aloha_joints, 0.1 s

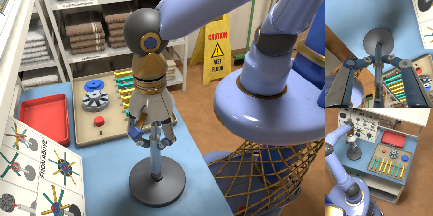R joints -67 37 -63 100 36 66 57, 482 176 164, 0 1 -100, 44 -90 -1, 19, tips 0 -19 146, 15 7 146, -15 8 146. Torso joints 500. Base. Camera 574 536 585, -23 -72 -66, -95 32 -2
[-1.175, 0.647, -1.099, 1.739, 0.637, 1.157, 0.996, 0.13, 0.000, -0.019, 0.146, 0.015, 0.007, 0.146, -0.015, 0.008, 0.146, 0.500, 0.000, 0.000, 0.000]

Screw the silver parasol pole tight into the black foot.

[-1.216, 0.714, -1.196, 1.731, 0.715, 1.210, 1.440, 0.03, 0.000, -0.004, 0.139, -0.004, 0.000, 0.135, 0.003, -0.004, 0.135, 0.500, 0.000, 0.000, 0.001]
